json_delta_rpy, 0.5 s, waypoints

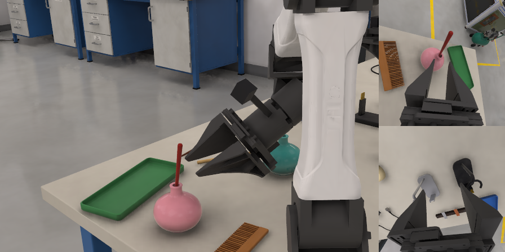R 398 -295 916, -4 -2 -100, -2 100 -2, 75. L 298 319 901, 26 76 -59, 92 -1 40, 30. Camera -254 651 1206, 81 -47 -36, -52 -85 -5

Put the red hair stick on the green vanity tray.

{"left": {"position": {"x": -12.6, "y": 2.6, "z": 1.2}, "rotation": {"roll": 7.8, "pitch": 3.8, "yaw": -10.6}}}
